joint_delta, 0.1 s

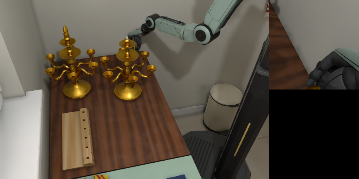R joints 19 12 73 2 -47 -2, 637 -162 75, 0 0 -100, 96 -29 0, 17, tips 19 37 149, 31 72 150, 8 74 149, -13 49 72. Torso joints 830. Base. Camera 12 1094 1009, 33 -66 -68, -89 -45 0

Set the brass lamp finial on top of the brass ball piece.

R496496574536423435485t501513497i498493498m500496498r500501497 B500500500
